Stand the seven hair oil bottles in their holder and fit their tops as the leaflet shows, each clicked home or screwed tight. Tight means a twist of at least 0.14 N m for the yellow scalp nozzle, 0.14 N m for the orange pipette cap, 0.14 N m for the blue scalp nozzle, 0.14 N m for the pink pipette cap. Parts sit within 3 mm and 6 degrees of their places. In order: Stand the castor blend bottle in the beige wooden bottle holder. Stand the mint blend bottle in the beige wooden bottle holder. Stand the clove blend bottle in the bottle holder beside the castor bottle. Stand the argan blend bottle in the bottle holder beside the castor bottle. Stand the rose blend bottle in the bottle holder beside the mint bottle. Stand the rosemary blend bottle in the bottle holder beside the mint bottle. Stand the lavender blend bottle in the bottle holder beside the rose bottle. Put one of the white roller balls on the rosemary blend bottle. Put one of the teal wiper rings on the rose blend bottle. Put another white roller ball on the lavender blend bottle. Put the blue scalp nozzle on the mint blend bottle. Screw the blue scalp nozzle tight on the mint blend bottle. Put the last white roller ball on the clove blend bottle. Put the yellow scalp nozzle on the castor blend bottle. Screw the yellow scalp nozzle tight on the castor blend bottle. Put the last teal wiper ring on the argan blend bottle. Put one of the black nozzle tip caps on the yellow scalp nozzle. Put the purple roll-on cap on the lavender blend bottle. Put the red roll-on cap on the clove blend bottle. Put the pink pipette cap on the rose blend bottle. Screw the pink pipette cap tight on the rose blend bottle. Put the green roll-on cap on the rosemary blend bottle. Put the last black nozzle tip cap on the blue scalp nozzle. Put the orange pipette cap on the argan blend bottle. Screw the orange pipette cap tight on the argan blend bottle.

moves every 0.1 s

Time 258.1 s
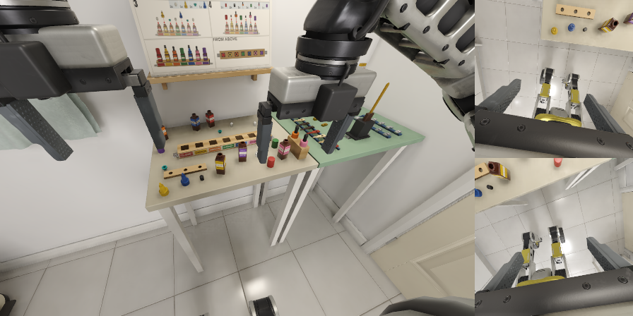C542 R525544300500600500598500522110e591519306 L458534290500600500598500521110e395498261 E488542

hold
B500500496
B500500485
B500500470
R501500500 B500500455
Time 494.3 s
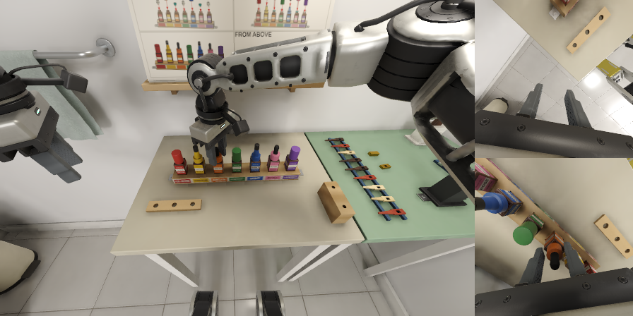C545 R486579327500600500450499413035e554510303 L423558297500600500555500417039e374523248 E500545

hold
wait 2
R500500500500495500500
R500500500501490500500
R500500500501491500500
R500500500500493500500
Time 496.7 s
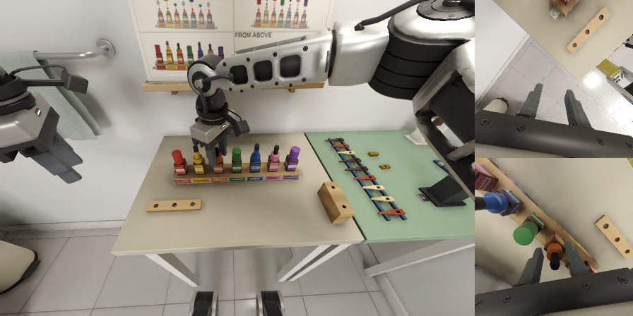C545 R487580327500600500451500413040e554510303 L423558297500600500555500417039e374523248 E500545

R500500500
hold
hold
hold
R500487500
R502474500
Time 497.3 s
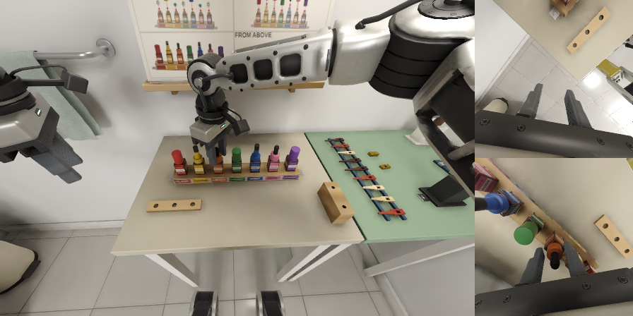C545 R486577326500600500451500413035e554509303 L423558297500600500555500417039e374523248 E500545

R512468497
R525470493
R539479491
R548489489
R552493488
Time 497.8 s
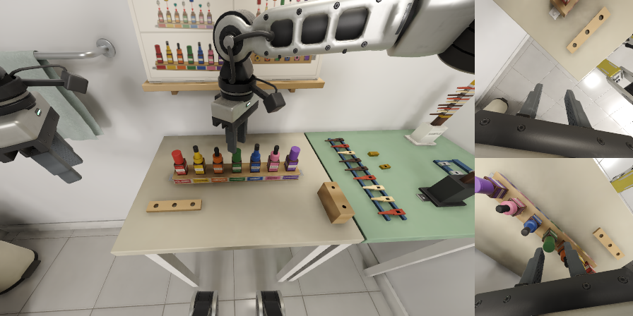C545 R503564323500600500451500413035e571501299 L423558297500600500555500417039e374523248 E500545

R552493487
R552493488e547496478
R553494488
R553494488500500500500
R552494488
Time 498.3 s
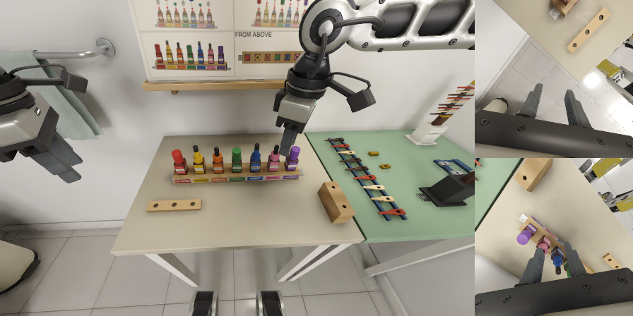C545 R532560317499600501450500413035e598501286 L423558297500600500555500417039e374523248 E500545

R552494488
R552494489
R553496489e535513462
R553498488e531515461
R553500487e527519462
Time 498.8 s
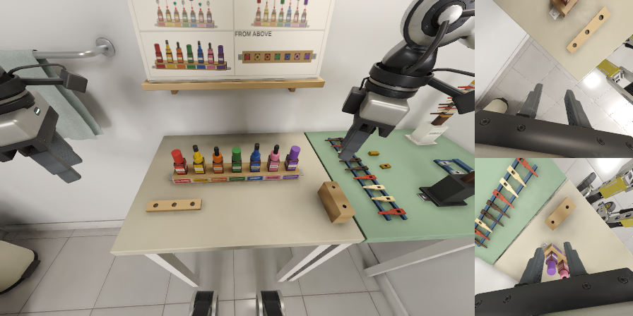C545 R560557310498600501451500413035e619508266 L423558297500600500555500417039e374523248 E500545

R551501488
R542501491499500498500
R530501494
R515501497
R505500499
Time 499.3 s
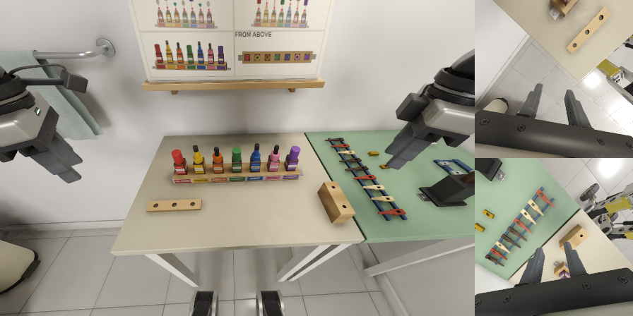C545 R580558306500600500451500413035e627517253 L423558297500600500555500417039e374523248 E500545

hold
hold
hold
hold
hold
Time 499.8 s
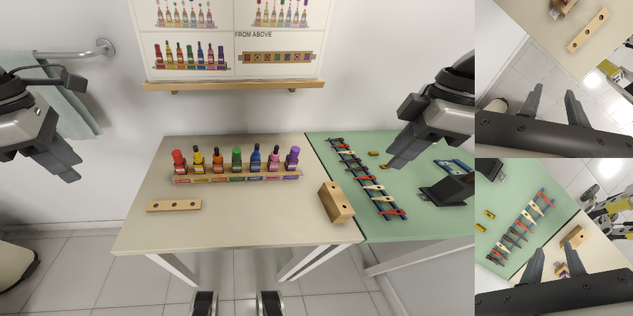C545 R580558306500600500451500413035e627517253 L423558297500600500555500417039e374523248 E500545

hold
hold
hold
hold
hold
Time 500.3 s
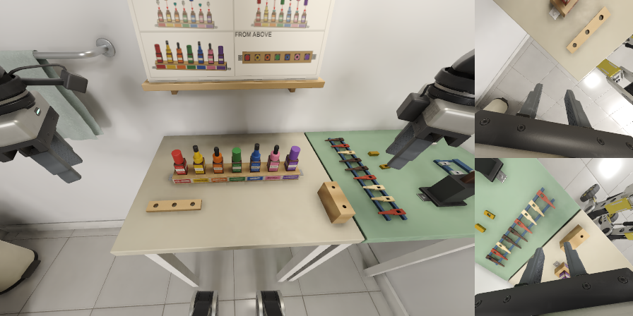C545 R580558306500600500451500413035e627517253 L423558297500600500555500417039e374523248 E500545

done
